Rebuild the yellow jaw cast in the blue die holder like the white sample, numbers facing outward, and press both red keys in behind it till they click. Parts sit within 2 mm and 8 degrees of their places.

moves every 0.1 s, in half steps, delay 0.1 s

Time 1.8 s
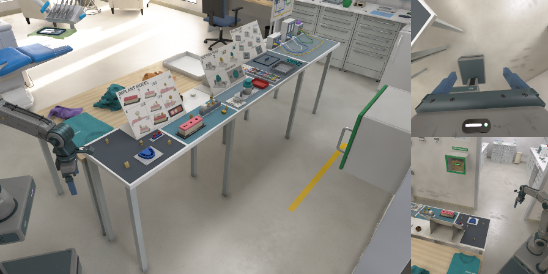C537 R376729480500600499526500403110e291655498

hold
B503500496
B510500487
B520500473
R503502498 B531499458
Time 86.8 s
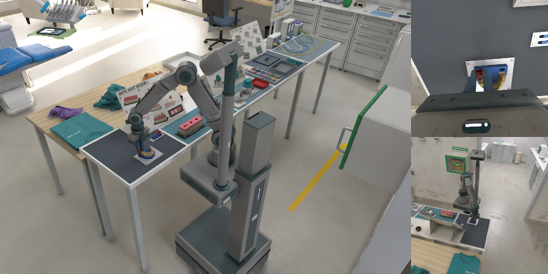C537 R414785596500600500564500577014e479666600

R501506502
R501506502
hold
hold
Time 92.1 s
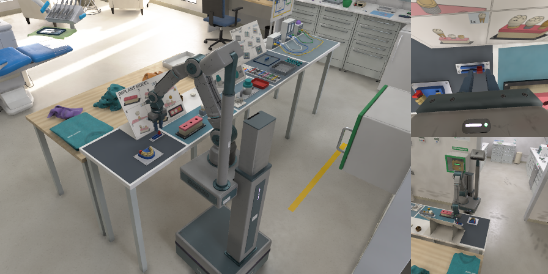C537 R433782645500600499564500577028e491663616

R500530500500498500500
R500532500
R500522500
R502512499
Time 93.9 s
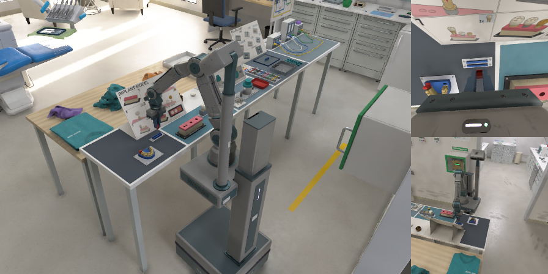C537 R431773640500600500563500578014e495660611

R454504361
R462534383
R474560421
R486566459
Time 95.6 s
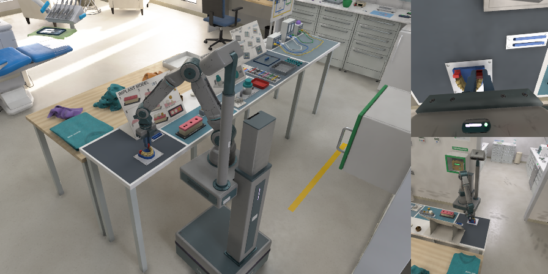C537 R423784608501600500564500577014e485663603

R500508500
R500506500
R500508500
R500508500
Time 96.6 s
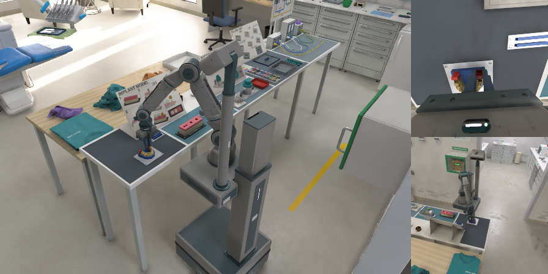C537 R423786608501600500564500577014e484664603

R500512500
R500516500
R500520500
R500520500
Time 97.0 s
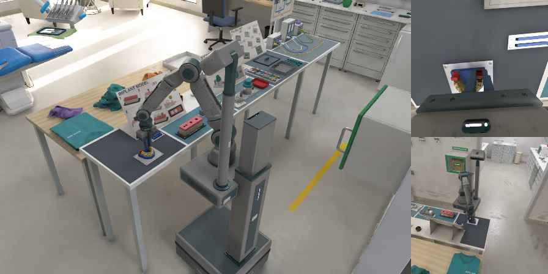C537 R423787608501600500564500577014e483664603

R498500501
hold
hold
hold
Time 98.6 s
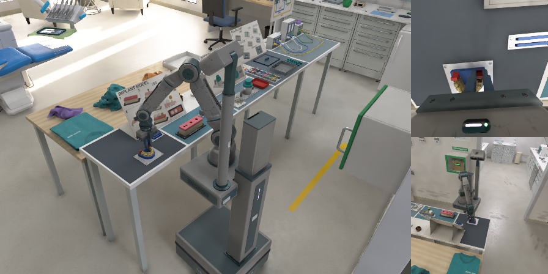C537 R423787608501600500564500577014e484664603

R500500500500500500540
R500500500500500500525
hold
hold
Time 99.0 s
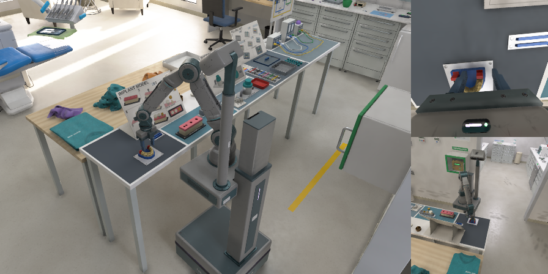C537 R423787608501600500564500577060e484664603

hold
R500490500
R500470500
R502442499
R504416499
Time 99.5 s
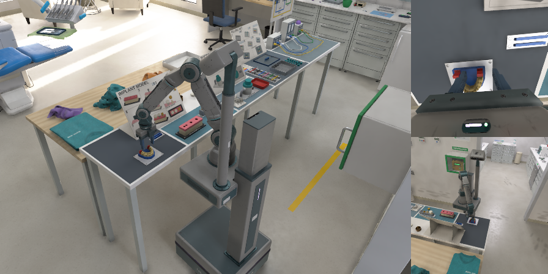C537 R423781608500600500564500577060e487662602

R513398498
R525390494
R536398492
R531424493
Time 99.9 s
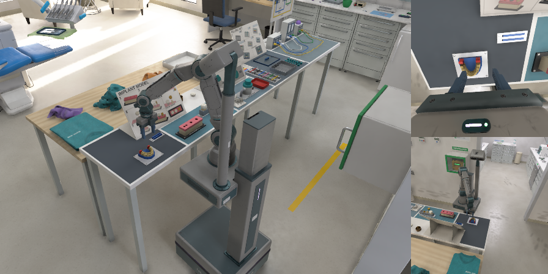C537 R426762607500600500564500577060e498657599

R522454497
hold
R503496500
R500500500
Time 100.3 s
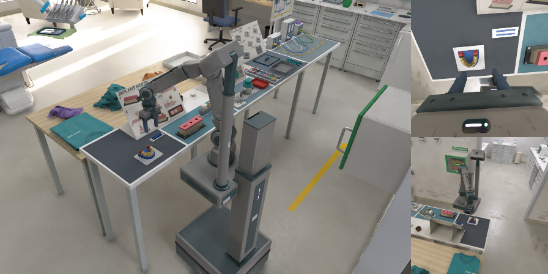C537 R430754606500600500564500577060e508655595

hold
hold
hold
hold
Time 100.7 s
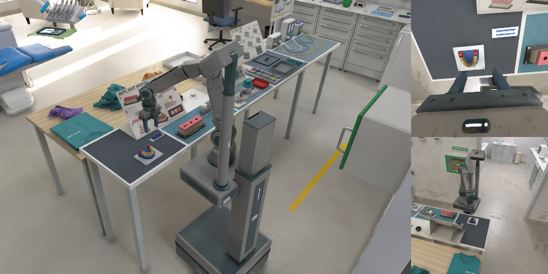C537 R430754606501600500564499577060e508655595

hold
hold
hold
hold
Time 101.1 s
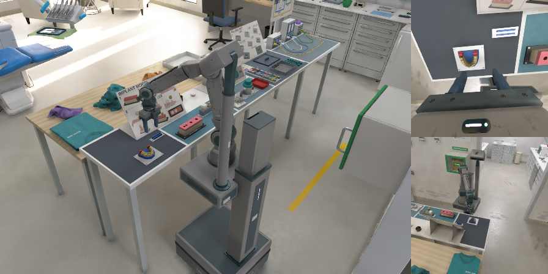C537 R430754606501600500564499577060e508655595

done
